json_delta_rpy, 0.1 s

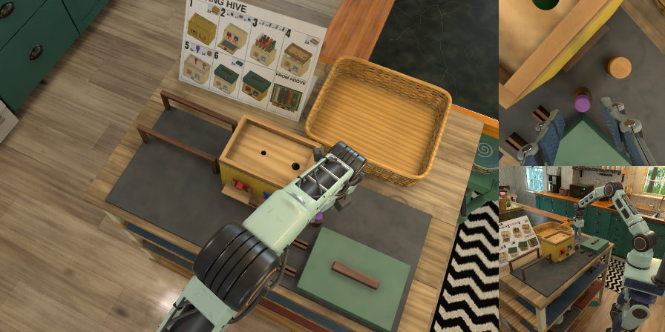R 536 -294 117, 1 1 -100, 70 -71 0, 52. Base. Camera 160 -181 1131, 41 8 -91, 18 -98 0

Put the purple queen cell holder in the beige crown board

{"arm": {"position": {"x": 0.0, "y": -0.5, "z": -5.2}}}
